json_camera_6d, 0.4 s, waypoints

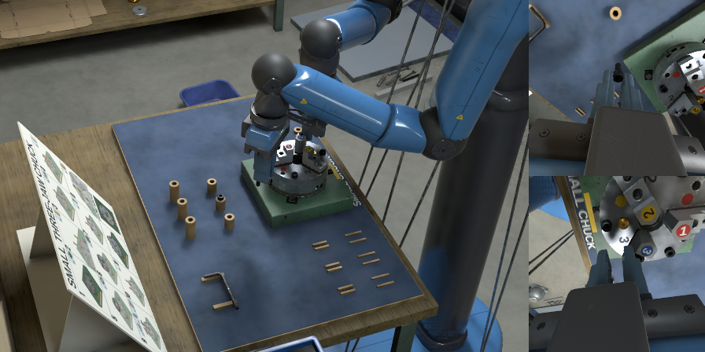R 100 -92 1789, -2 73 68, -91 27 -32, 18. L -1 -6 1642, -7 75 66, 41 -58 70, 11. Base. Camera 1250, 4 -75 -66
{"right": {"position": [0.100, -0.092, 1.789], "rotation": [0.423, 0.627, -0.655, -0.906, 0.272, -0.324], "gripper": 0.018}, "left": {"position": [-0.001, -0.006, 1.642], "rotation": [-0.910, -0.321, 0.261, 0.407, -0.583, 0.703], "gripper": 0.011}, "base": [0.000, 0.000, 0.000]}

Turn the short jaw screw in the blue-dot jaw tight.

{"right": {"position": [0.096, -0.086, 1.781], "rotation": [0.433, 0.611, -0.663, -0.901, 0.264, -0.345], "gripper": 0.000}, "left": {"position": [-0.003, -0.003, 1.641], "rotation": [-0.910, -0.321, 0.261, 0.407, -0.586, 0.701], "gripper": 0.000}, "base": [0.000, 0.000, 0.000]}
